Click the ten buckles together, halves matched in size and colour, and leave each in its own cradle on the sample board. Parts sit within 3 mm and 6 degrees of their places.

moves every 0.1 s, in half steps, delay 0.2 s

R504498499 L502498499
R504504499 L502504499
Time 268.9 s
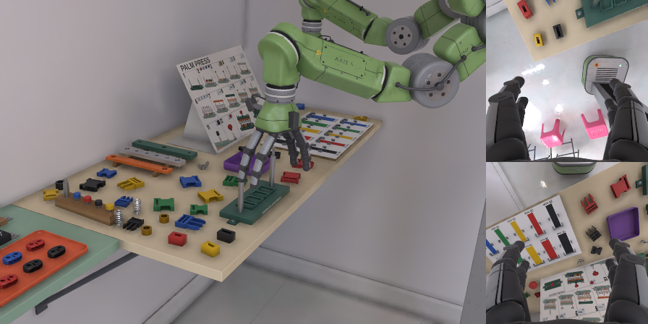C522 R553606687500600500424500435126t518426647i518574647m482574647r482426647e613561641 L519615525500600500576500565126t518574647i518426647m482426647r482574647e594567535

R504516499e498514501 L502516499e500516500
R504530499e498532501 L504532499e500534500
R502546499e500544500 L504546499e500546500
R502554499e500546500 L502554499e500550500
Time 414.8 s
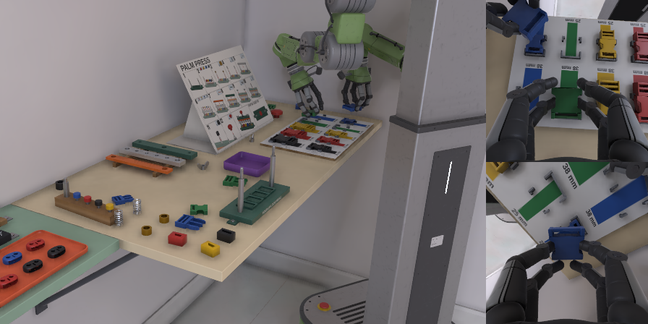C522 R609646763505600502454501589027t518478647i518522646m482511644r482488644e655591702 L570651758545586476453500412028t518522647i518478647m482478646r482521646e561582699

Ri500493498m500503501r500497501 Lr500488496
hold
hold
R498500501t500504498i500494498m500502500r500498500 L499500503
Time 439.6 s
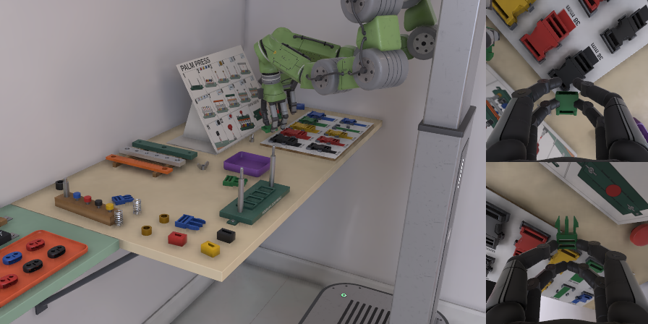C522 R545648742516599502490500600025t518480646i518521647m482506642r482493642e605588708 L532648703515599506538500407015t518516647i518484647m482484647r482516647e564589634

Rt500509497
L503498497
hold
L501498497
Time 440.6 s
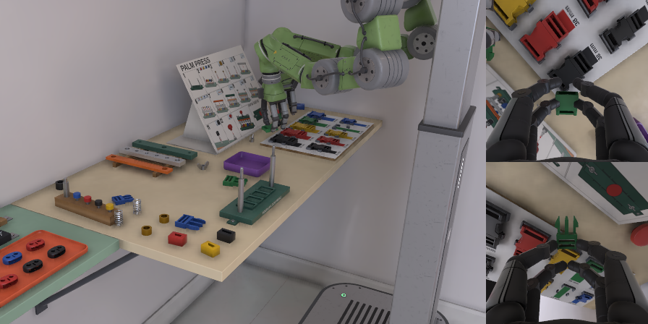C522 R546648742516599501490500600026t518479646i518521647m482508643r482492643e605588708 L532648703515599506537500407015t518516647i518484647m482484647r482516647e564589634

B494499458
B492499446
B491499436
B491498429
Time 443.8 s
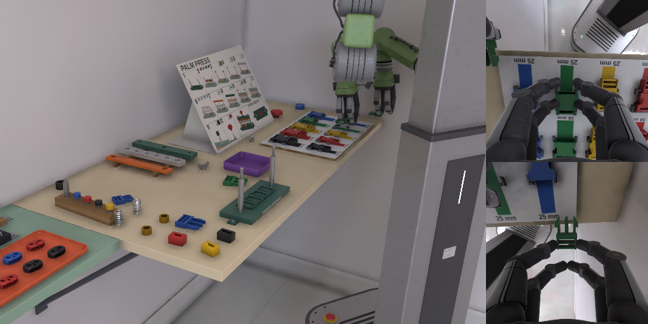C522 R635648754513599492549500587025t518479647i518521647m482506642r482493642e659590689 L600653741514599493452500412015t518516647i518484647m482484647r482516647e581589669

Rt500508497r500497501 Lr500491496
Lm500510497
hold
L499506498
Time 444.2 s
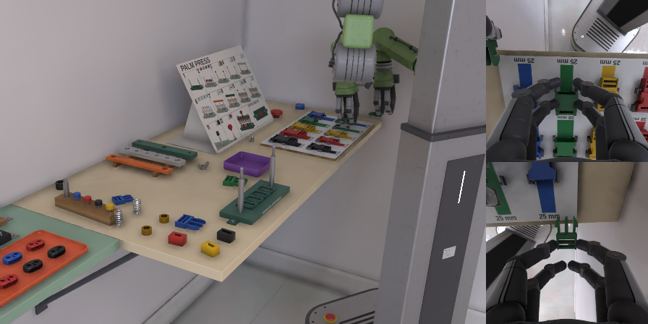C522 R635648754514599492549500587026t518479647i518521647m482509643r482491643e659591689 L599653741514599493452500412015t518516647i518484647m482483646r482516646e581589669

Rt500510497i500485495m500499500r500502500 L499520498
L497526499
L496520499501502502500
L494512502t500505500i500495500m500505497r500497498
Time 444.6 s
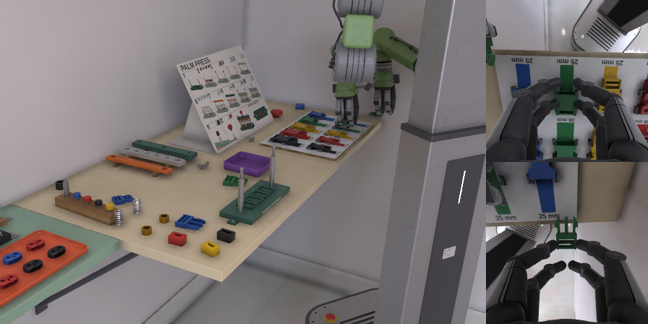C522 R635648754514599492549500587026t518479647i518521647m482508643r482492643e659591690 L599656741514599493452500412015t518516647i518484647m482483647r482516646e581591669

Ri500486495 L496506501t500511500i500489500m500498498r500504498
Lt500515500i500485500m500490498r500511499
Rt500509497i500486496m500501500r500499500 Lm500488499r500513499
Ri500487496 Lm500488501r500512501
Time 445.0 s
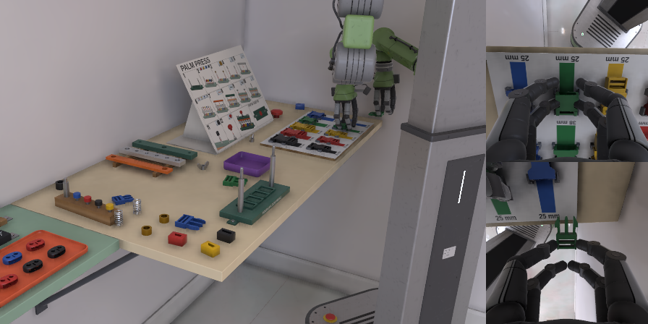C522 R635648754514599492549500587026t518479647i518521647m482508643r482492643e659591690 L598658742513599493452500413035t518526647i518475647m482481645r482520645e581591670

hold
Lm500496502r500503502
Lm500498501r500501501
R494500494 L499492498
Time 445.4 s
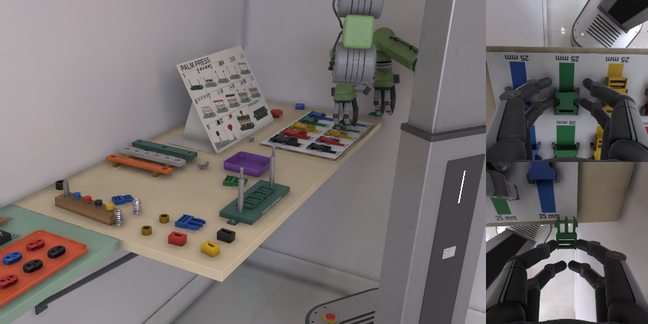C522 R635648754514599492549500587026t518479647i518521647m482509643r482491643e659591690 L598658742513599493452500412047t518532647i518468647m482469646r482532646e581591670

R484500484 L499478498
R471498472 L489464493500494500500t500504500i500496500m500496500r500504500e496496493
R459498461e502502487 L470454485500484500500
R450500452500498500500e500510487 L437444471501470502500
R443506445 L405430458501456504500
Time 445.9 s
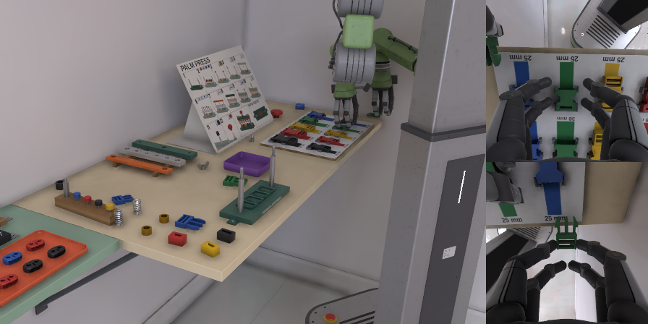C522 R631648751514599492549500587026t518479647i518521647m482509643r482491643e659591688 L597653741513599494454500411051t518534647i518467647m482467647r482533647e579590668

R441510444t500510497i500486496m500499500 L383418449499444504500e471484446
R446514447i500485495m500498499r500501499 L376410447498440505500e474494456
R453514457501498502500t500512496i500482494m500496498r500504498 L377428449498440507500e478498465
R466516467t500509497i500486495m500500501r500499500 L378464451498440507500
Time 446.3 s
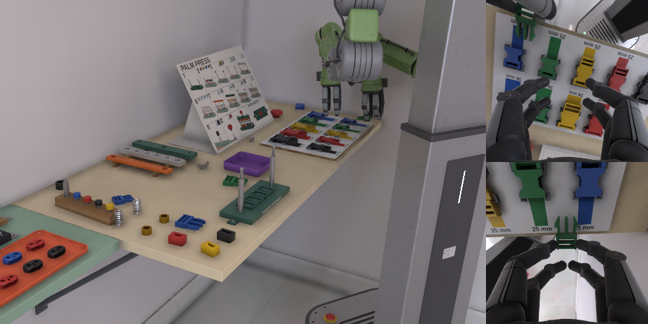C522 R619650740515599493548499588026t518479647i518521647m482509643r482491643e659592685 L577638733513599499486501401055t518536647i518465647m482465647r482535647e574587657

R478512480i500486496m500501501r500499501 L377490449496440508500
R490506491 L378498447496440506500
Ri500487496 L379500448496440506500
Rm500501500 L376502447496440508500
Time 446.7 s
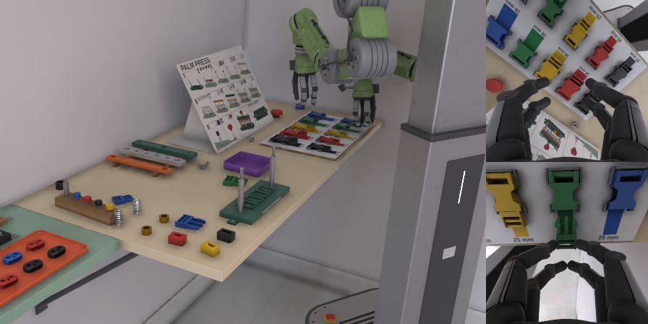C522 R612653734514599493547499588026t518479647i518521647m482508643r482492643e659593685 L551630723508600503529501404055t518536647i518465647m482465647r482535647e570586650

R502498499 L377500449496440508500
L377500449496440506500
L378498447496440506500
L381498442494438506500
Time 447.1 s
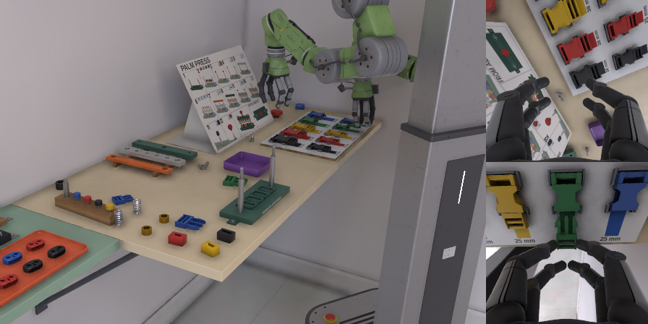C522 R612653734514599493547500588026t518479647i518521647m482509643r482491643e659593685 L525631713504600504566500425055t518536647i518465647m482465647r482535647e565585649

L391500429495436504500
L406500412497432503500
L425498392497430503500
L444498380497432503500
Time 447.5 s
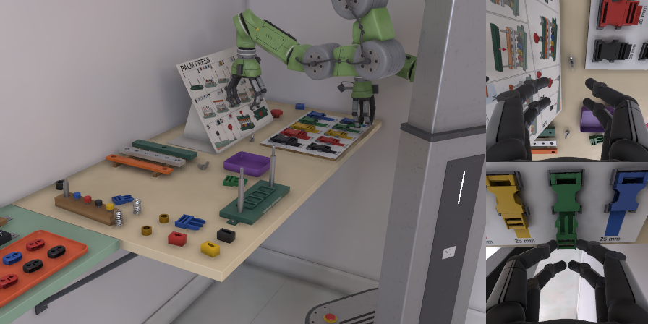C522 R612653734514599493547500588026t518479647i518521647m482509643r482491643e659593685 L501631700502600501592499462055t518536647i518465647m482465647r482535647e558582649

L459498374499432503500
L467500372499432503500
L474502369503430501500
L482502367508426504500
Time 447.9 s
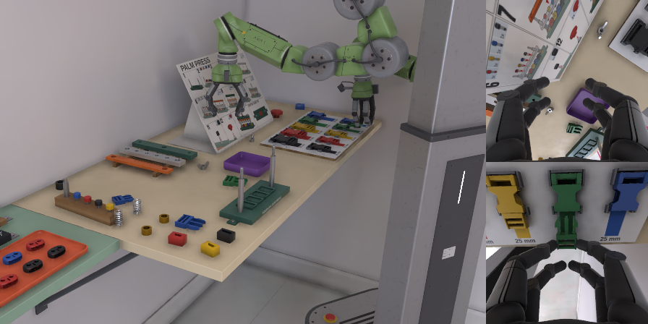C522 R612653734514599493547500588026t518479647i518521647m482509643r482491643e659593685 L490630675500600501599500510055t518536647i518465647m482465647r482535647e559583642

L494522367514420510500
L508556370520416516500
L522574372522412522500
L528568378520412529500
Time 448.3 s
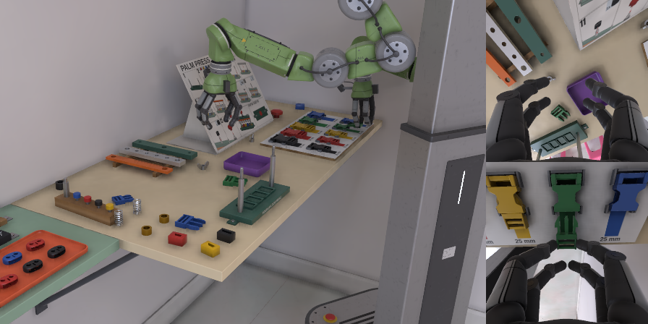C522 R612653734514599493547500588026t518479647i518521647m482509643r482491643e659593685 L486634649494599508579500561055t518536647i518465647m482465647r482535647e568587635

L528550397515424531500
L523534426507444525500
L513520458501466516500
L504512482
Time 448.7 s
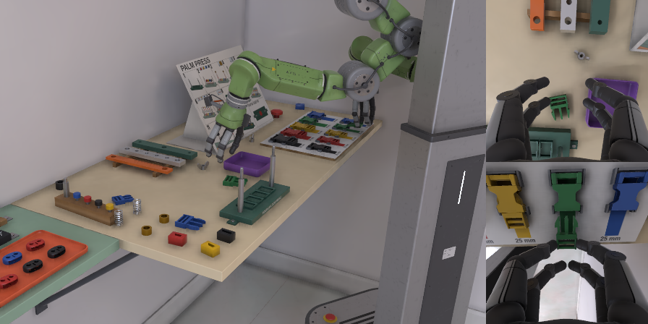C522 R612653734514599493547500588026t518479647i518521647m482509643r482491643e659593685 L490646626469594513534499594055t518536647i518465647m482465647r482535647e585594637

L500504494499494503500
hold
hold
hold
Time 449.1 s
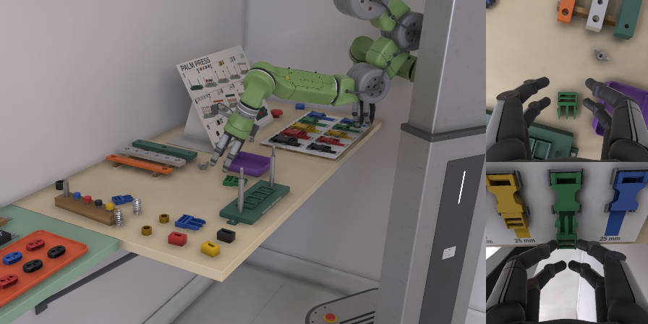C522 R612653734514599493547500588026t518479647i518521647m482509643r482491643e659593685 L491648622463593509523500597055t518536647i518465647m482465647r482535647e588594638

hold
hold
L503500501
R503500501
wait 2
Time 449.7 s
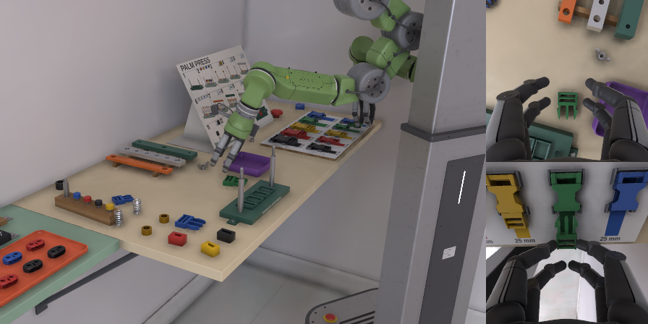C522 R612653734514599493547500588026t518479647i518521647m482509643r482491643e659593685 L491648622463593509523500597055t518536647i518465647m482465647r482535647e588594638

hold
R502514499
R504526499500498500500
R504528499
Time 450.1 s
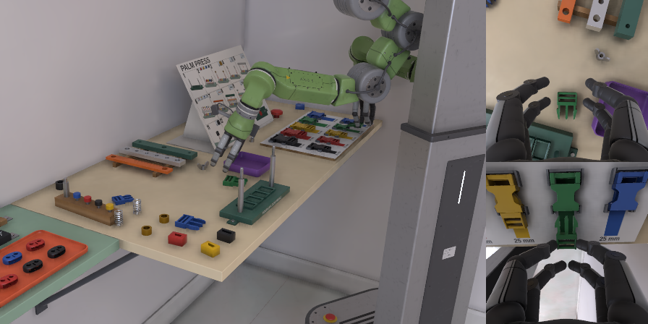C522 R612653734514599493547500588026t518479647i518521647m482509643r482491643e659593685 L491648622463593509523500597055t518536647i518465647m482465647r482535647e588594638

R502520499
R498510501
R492504503
R487504505t500511497i500484495m500497499r500502499
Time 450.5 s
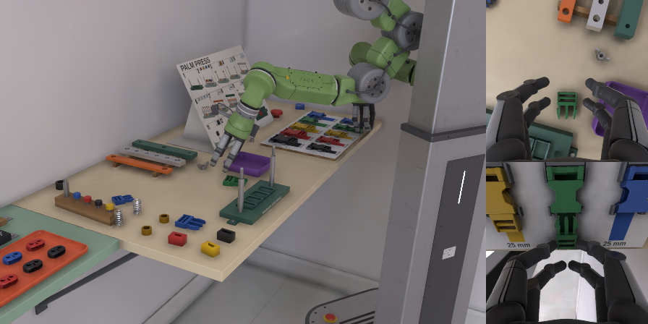C522 R613658735514599493547500588026t518479647i518521647m482509643r482491643e659595685 L491648622463593509523500597055t518536647i518465647m482465647r482535647e588594638

R482504508t500512496i500482493m500495498r500504498
R480504511t500514495i500479492m500493497r500506497
R482504510t500511496i500483494m500495498
R487500506t500504499i500495499m500499500r500501500
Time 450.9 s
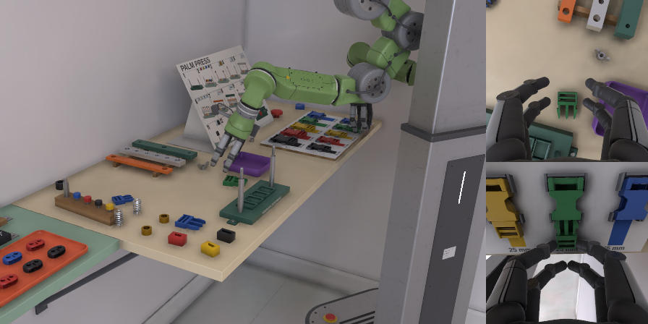C522 R610658736514599493547499589025t518479647i518521646m482507642r482493642e656595687 L491648622463593509523500597055t518536647i518465647m482465647r482535647e588594638

R492498503t500499500i500501500m500502501r500498501
Rt500499500i500502500m500503501r500497501
Rt500498500i500502500m500504500r500497500
Rt500498500i500502500m500504500r500497500
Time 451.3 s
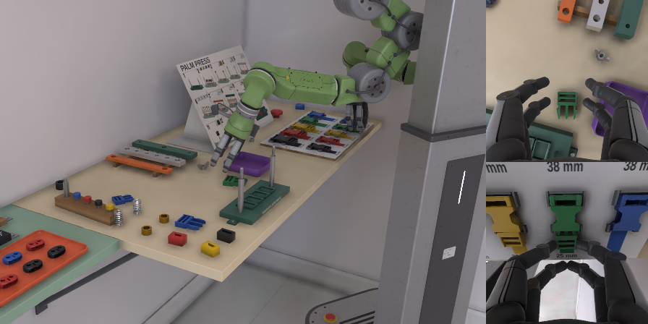C522 R607658737514599493547500589028t518478647i518522647m482507643r482492643e654595689 L491648622463593509523500597055t518536647i518465647m482465647r482535647e588594638

Rt500498500
Rt500493500i500507500m500513502r500487502
Rt500488500i500511500m500520503r500480503
Ri500510500m500521503r500479503
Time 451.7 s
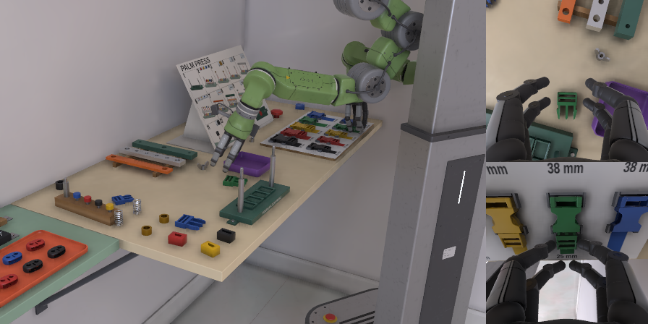C522 R607658737514599493547500588033t518475647i518524647m482512643r482489643e654595689 L491648622463593509523500597055t518536647i518465647m482465647r482535647e588594638

Rt500495500
Rm500508501r500492501
hold
hold
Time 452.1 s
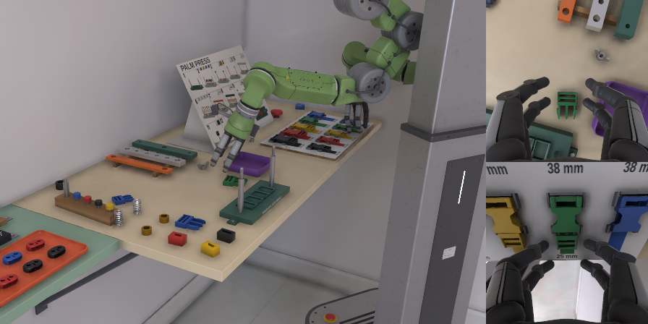C522 R607658737514599493547500588054t518465647i518535647m482533646r482467646e654595689 L491648622463593509523500597055t518536647i518465647m482465647r482535647e588594638

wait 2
R502498499
R502486499
R500472500500498500500t500498500i500503500m500503500r500497500
R499460503500484500500t500492500i500508500m500508500r500492500
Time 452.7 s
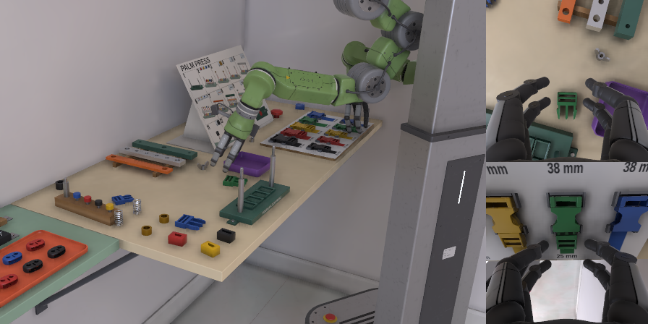C522 R607657737514599493547500588054t518465647i518535647m482535647r482465647e655594689 L491648622463593509523500597055t518536647i518465647m482465647r482535647e588594638

R495456504501468502500t500487500i500513500m500513500r500486500
R491466510501444504500t500486500i500514500m500514500r500486500
R488482515499422504500
R486494515499414504500
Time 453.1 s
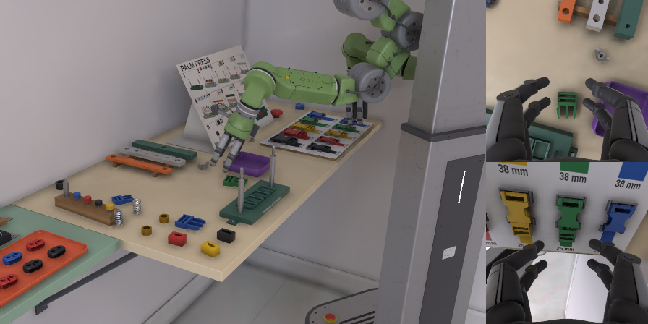C522 R606649739513599497525499597078t518452647i518547647m482547647r482453647e654592689 L491648622463593509523500597055t518536647i518465647m482465647r482535647e588594638

R487498517500412506500
R487500517498412507500
R487500517498410505500
R487502517498410505500
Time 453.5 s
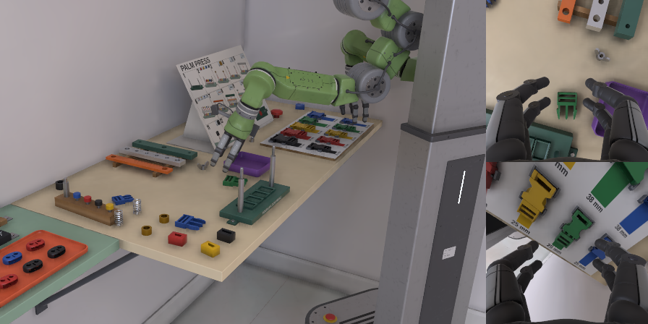C522 R603648743509600504463500593087t518448647i518551647m482551647r482449647e654596689 L491648622463593509523500597055t518536647i518465647m482465647r482535647e588594638

R487506517497414503500
R489512512497432503500
R494516508497454503500
R499512504499476503500
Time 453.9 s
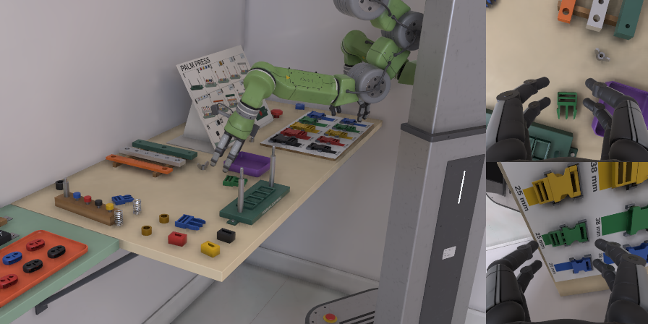C522 R600650746504600505417500556087t518448647i518551647m482552647r482449647e652600691 L491648622463593509523500597055t518536647i518465647m482465647r482535647e588594638

hold
hold
hold
R500518500e500498500 L504524501e503518501
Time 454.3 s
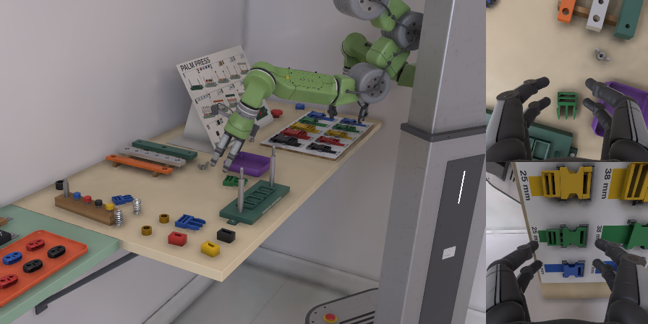C522 R599651747502600505412500547087t518448647i518551647m482552647r482449647e653601691 L491648622463593509523500597055t518536647i518465647m482465647r482535647e588594638

R500536500t501504500i500498500m500498500r500503500 L506546500500502500500
R502538499t501510500i500492500m500492500r500508500 L504550501
R502524499t500512500i500489500m500489500r500512500 L502538499t500497500i500503500m500503500r500497500
R502512499i500489500m500488500r500512500 L502528499t500491500i500508500m500508500r500492500
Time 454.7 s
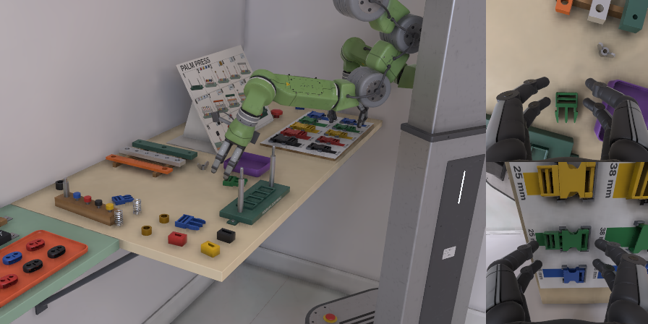C522 R599657747502600504412500547081t519452647i518549647m482549647r482451647e653602691 L492655623464593509524500597055t518536647i518465647m482465647r482535647e589598638

Rt500505500i500501500m500488500r500512500 L502514499t500497499i500504499m500504499r500496499
Rt500492500m500488500r500512500 L504506499t500486496i500520495m500519495r500481495
Rm500488500r500512500 Lt500496500i500503500m500503500r500497500
Rm500488500r500512500e495524504 Lt500497501i500503501m500498501r500502501e500512500
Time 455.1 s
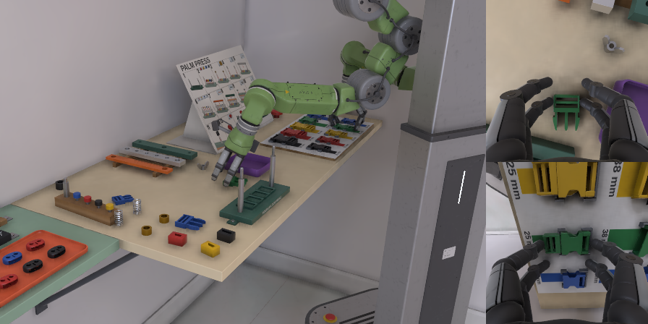C522 R599658747502600505412500548072t518458647i518546647m482535647r482466647e653602691 L492659623464593509524500597039t518528646i518473645m482472646r482528646e589599638

Rm500487500r500512500e495524504 L500496500t500497499i500505499m500510498r500489498
Rm500487500r500512500 L500486500t500485494i500523491m500527491r500473491
Rt500506500i500494500m500496499r500504499 L501472502500502500500t500478491i500532485m500537485r500463485
Rt500518498i500477497m500484493r500516493 L500460519499516496500t500486495i500520491m500532488r500468488
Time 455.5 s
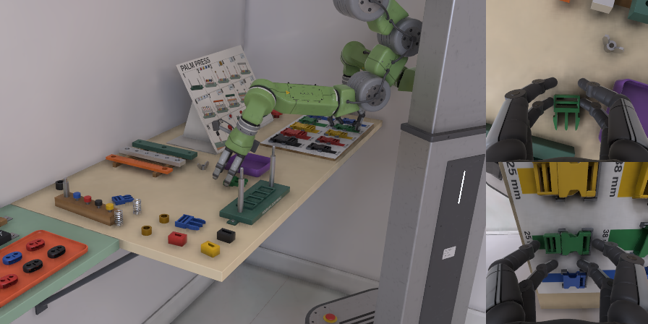C522 R599658747502600505412500547080t518451647i518547647m482520647r482480647e653604691 L492658623464593509524500597018t518519644i518484643m482473646r482527646e589600638

R502500499t500530495i500460491m500471484r500529484 L497450541497534491500t500514506i500480508m500503501r500497501
R504500499499500498500t500533491i500451484m500464478r500536478 L494434574492558484500t500515506r500496501
R503502497i500455486m500476485r500524485 L491420603488580479500m500504501
Rt500529492i500458485 L488404618484592478500m500506499r500494499e409474487
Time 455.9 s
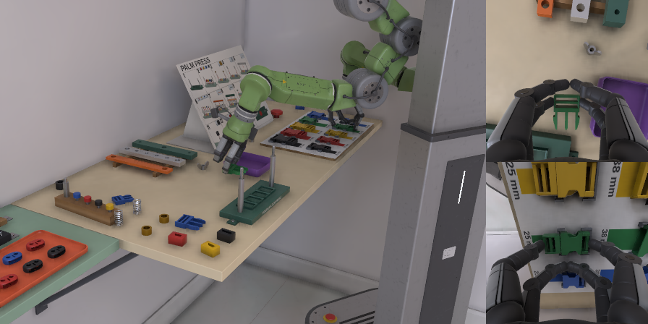C522 R599658747502600505412499548060t518462646i518538646m482505640r482495640e653603691 L492648631472595513545501589020t518520645i518484644m482472647r482528647e585597636

Ri500457485m500478485r500522485 L489402622480594479500m500507499r500493499e398474503
Rm500479485r500521485 L491434622477594482500m500508498e405476520
L496472624476594487500m500509498r500492498
Rm500480486r500520486 L512496627481594494500r500491498
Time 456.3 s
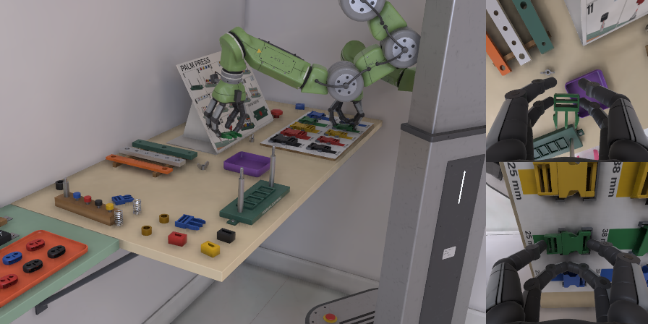C522 R599658747502600505412500548059t518463646i518538646m482505640r482495640e653603691 L490631656494599510591502542032t518524646i518476646m482472648r482528648e566591636

Rt500521495i500467491m500486490r500514490 L529498628487592498500m500510498r500490498
Rt500507499i500488498m500498497r500502497 L554498621494586500500
R501502497t500499500i500501500m500505501r500495501 L572498613500582500500m500511497r500489497
Rt500499500i500502500m500506501r500494501 L586498604502580499500m500512497
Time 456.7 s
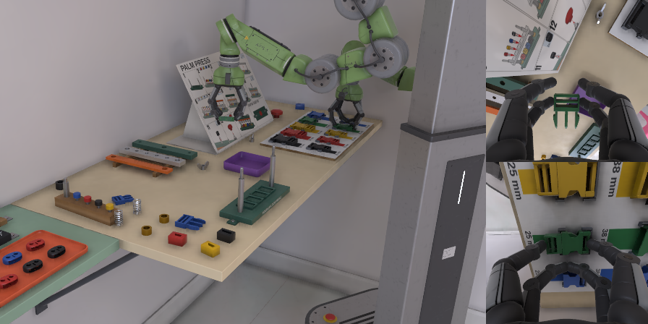C522 R599658747502600505412500548060t518462646i518538646m482506639r482495639e653603691 L496631682499600499598500478032t518524646i518476646m482472648r482528648e560590644

Rt500499500i500503500m500506501r500494501 L592498597502580499500m500513497r500488497
Rt500498500m500504501r500496501 L597498592501578497500
R502498499t500495500i500507501m500508502r500492502 L600498588503578497500m500514496r500487496
R502486499t500489500i500514501m500522505r500478505 L606498586504574494500r500486496
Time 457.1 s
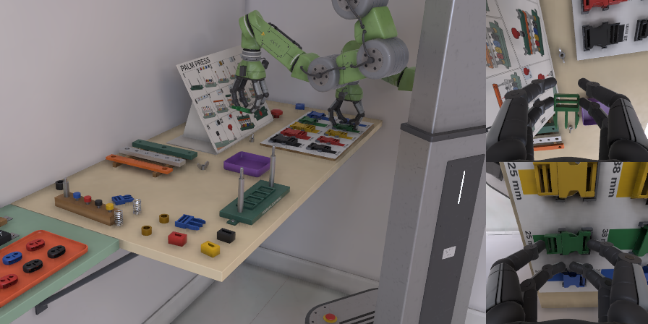C522 R599658747502600505412500548063t518460646i518539645m482512640r482489640e653603691 L514631702499600499570500428032t518524646i518476646m482472647r482528647e564590648

R502474499t500504501i500499501m500518506r500482506 L608500581505568490500m500515496
R511460501t500513501i500488500m500511504 L611500576506562485500r500485495
R525456506t500513501i500488500r500497502 L613502571506556481500m500516495
R544464512t500511500i500489500 L616512568506554479500m500517495r500484495
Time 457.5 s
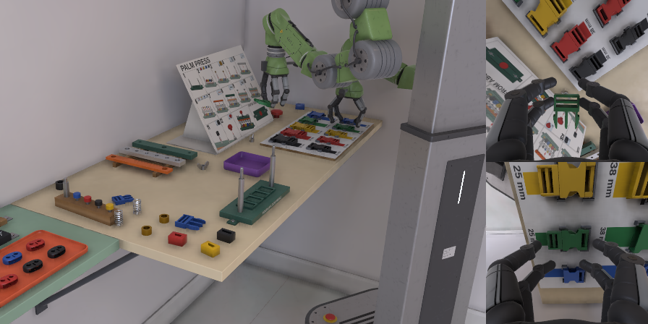C522 R600653747503600505412500548065t518460647i518541647m482531646r482470646e653601691 L536631720505600500526499404032t518524646i518476646m482472647r482527647e567589653

R558480516t500506500i500495500m500499500r500501500 L618530565504552475500
R565492518i500495500 L616558566502548474500m500518494r500483495
R568498519t500503499m500497499r500504499 L616576566500548475500r500482495
R566500520t500500499i500497500m500499500r500501500 L616574568498548475500
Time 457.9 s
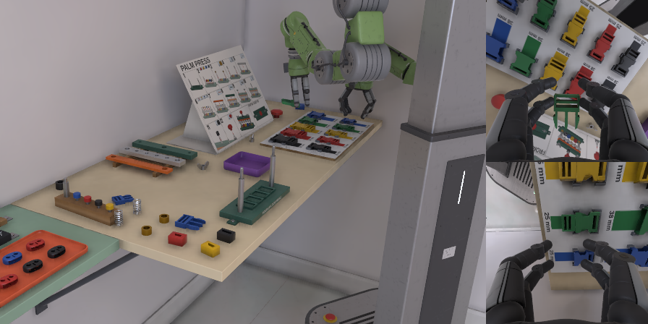C522 R611648750502600504412500548045t518471647i518532647m482530646r482470647e657600688 L561637734520598497489499401032t518524646i518476646m482473647r482527647e568590663

R563500518 L611556566497546478500m500519494r500481495
R551500512 L588538552497536484500
R534498507 L560524534498524488500m500520494r500480494
R517498500t500500501 L530512515502512493500r500479494
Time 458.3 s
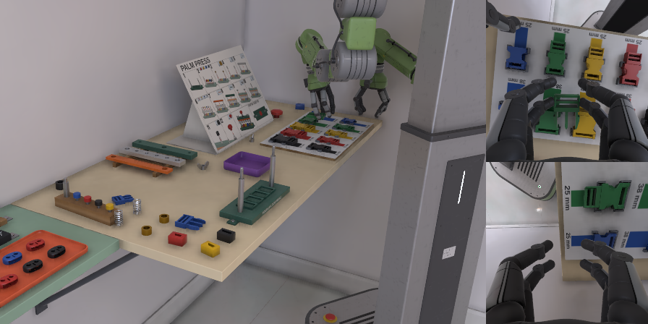C522 R624648754502600504412500548042t518471646i518529647m482529646r482471646e660601686 L583650746531594484457498410032t518524646i518476646m482473647r482528647e572591680

Lm500521494
Lr500478494
Lm500522493
Lr500477493
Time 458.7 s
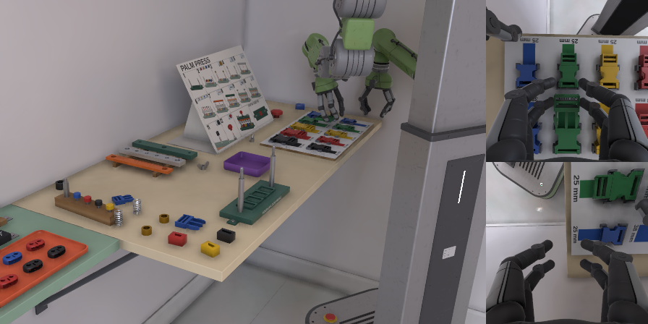C522 R626648755503600504412500548042t518471647i518529647m482529646r482471646e661601685 L588652748532593482452500412032t518524646i518476646m482473647r482527647e573590683

Lm500523493
Lr500476493
L499500498m500524493
Lr500475492
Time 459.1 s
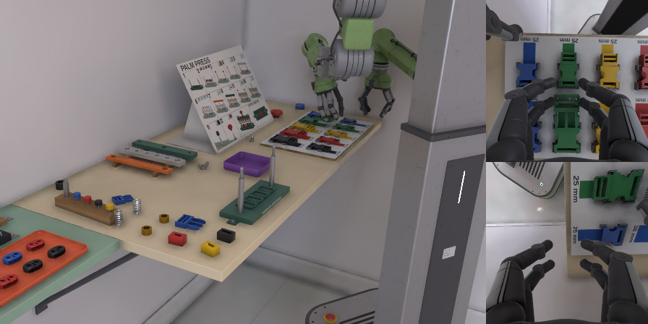C522 R626648755503600504412500548042t518471647i518529647m482529646r482471646e661601686 L587652749533593482452500412032t518524646i518476646m482473647r482527647e573591682

Lm500525492
Lr500474492
Lm500526491
R488492496 L499506496
R466482488 L496520495m500527491r500473491
R448474484 L496528495
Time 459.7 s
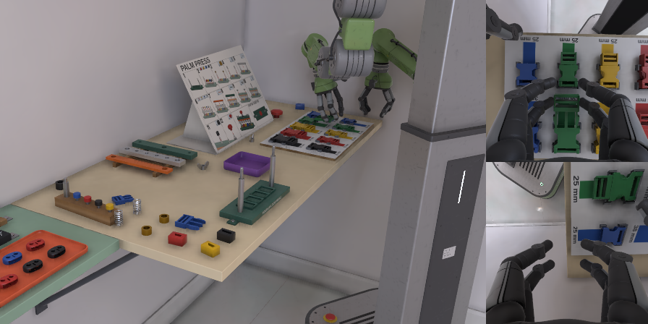C522 R626648755503600504412501548042t518471647i518529647m482529646r482471646e660600686 L587652749533593483452500412032t518524646i518476646m482473647r482527647e573591682

R442470480 L497524497499500498500m500528490r500472490
R454476484 L496514499
R478488491501500502500 L491506503500500500500m500529490
R495496498 L485504505r500471490
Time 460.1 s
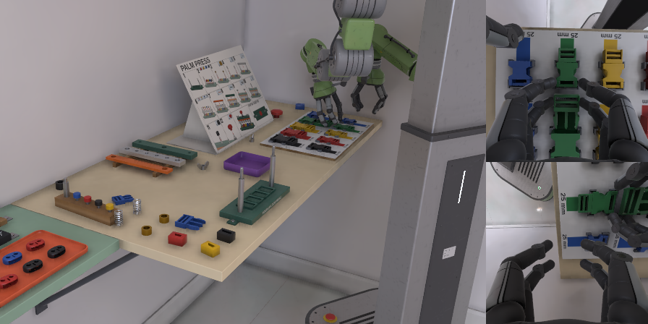C522 R615643752503600505412501548042t518471647i518529647m482529646r482471646e658597688 L587657748533593482452500412032t518524646i518476646m482473647r482527647e572592683

L479504507m500530489
L474504511r500471489
L470504512r500470489
L475502508t500506500i500493500m500525491r500476491
